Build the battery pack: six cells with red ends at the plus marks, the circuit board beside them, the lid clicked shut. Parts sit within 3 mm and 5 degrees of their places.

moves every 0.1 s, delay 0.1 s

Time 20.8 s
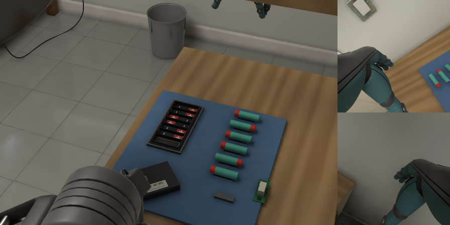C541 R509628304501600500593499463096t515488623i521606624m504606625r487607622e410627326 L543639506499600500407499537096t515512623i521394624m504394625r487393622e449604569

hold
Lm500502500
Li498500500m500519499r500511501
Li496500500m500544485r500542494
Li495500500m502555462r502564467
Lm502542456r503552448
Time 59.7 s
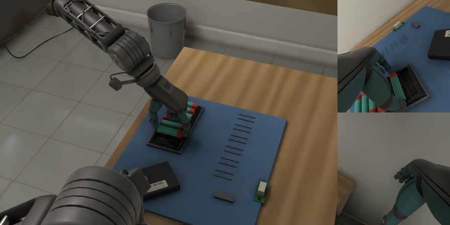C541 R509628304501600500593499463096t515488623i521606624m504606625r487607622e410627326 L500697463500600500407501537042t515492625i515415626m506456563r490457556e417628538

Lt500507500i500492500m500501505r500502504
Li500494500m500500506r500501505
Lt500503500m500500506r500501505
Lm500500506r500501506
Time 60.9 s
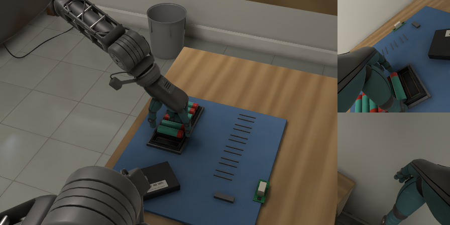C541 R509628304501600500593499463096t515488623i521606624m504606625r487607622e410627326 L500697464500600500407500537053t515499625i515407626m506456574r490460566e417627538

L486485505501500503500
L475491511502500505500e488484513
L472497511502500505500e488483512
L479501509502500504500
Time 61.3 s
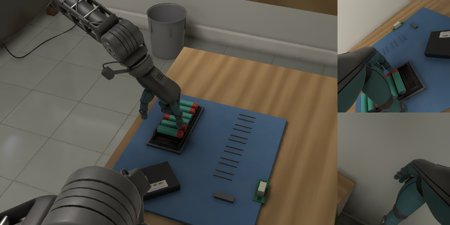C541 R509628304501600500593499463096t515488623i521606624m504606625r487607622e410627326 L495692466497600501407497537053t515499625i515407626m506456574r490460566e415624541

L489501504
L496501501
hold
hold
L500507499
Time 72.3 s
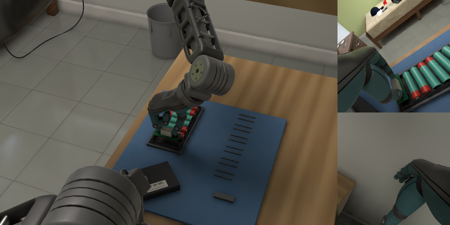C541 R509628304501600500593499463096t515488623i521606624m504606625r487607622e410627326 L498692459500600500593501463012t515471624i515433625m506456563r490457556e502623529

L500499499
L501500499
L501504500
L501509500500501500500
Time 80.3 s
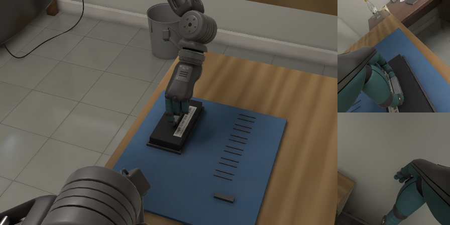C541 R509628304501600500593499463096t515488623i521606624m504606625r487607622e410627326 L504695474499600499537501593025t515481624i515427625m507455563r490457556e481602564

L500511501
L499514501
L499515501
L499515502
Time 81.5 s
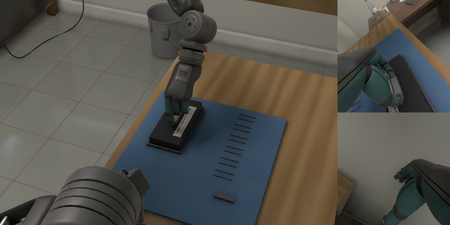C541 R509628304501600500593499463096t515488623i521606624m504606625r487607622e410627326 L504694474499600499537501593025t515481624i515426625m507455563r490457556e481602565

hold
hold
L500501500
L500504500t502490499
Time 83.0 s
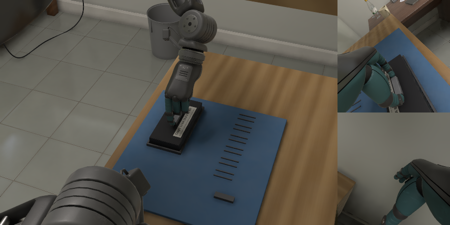C541 R509628304501600500593499463096t515488623i521606624m504606625r487607622e410627326 L504694474499600499537501593028t515482624i515423625m507455563r490457556e481602565

L499467502t500517500m500501506r500503506
L498456504m500500506r500503507
L497451509m500500506r500501506
L496454514m500500506r500500504
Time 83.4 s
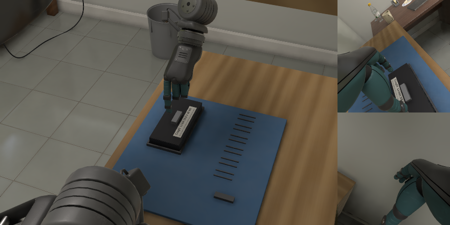C541 R509628304501600500593499463096t515488623i521606624m504606625r487607622e410627326 L503679475499600499537501593052t515499624i515407625m507456569r490460562e484591568

L495468518501500500500
L495483517r500500501
L496494511r500500501
hold
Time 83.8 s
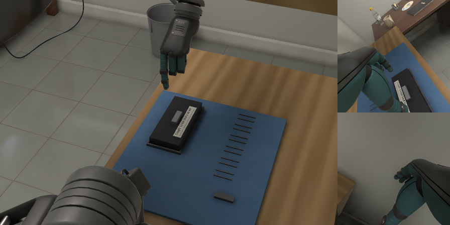C541 R509628304501600500593499463096t515488623i521606624m504606625r487607622e410627326 L502667482499600500537500593054t515500624i515407625m507456574r490460565e489566570

hold
hold
hold
hold
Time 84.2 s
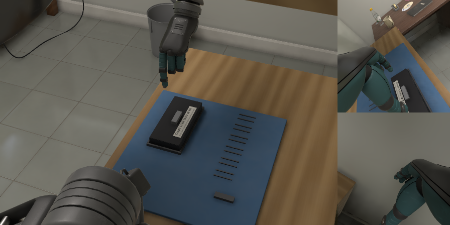C541 R509628304501600500593499463096t515488623i521606624m504606625r487607622e410627326 L502667483499600500537500593054t515500624i515407625m507456574r490460566e489564569

hold
hold
hold
hold
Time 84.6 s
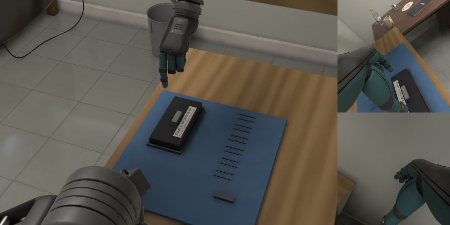C541 R509628304501600500593499463096t515488623i521606624m504606625r487607622e410627326 L502667483499600500537500593054t515500624i515407625m507456574r490460566e489564569

hold
hold
hold
hold
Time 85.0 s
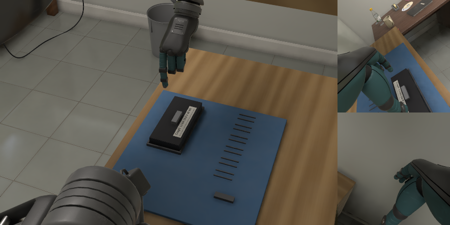C541 R509628304501600500593499463096t515488623i521606624m504606625r487607622e410627326 L502667483499600500537500593054t515500624i515407625m507456574r490460566e489564569

done
